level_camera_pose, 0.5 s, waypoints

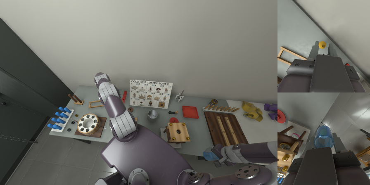R 469 722 26, 0 100 0, 61 0 -79, 58. L -389 815 692, -24 87 44, 88 0 48, 33. Base. Head 39 54. Camera 963, 0 81 58, 100 0 0
R617681256500600500561500421058 L403704423476587544588500548033 B500500500 E500500

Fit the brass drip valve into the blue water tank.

R612666261500600500570500429054 L403713424476587544588500548033 E499500
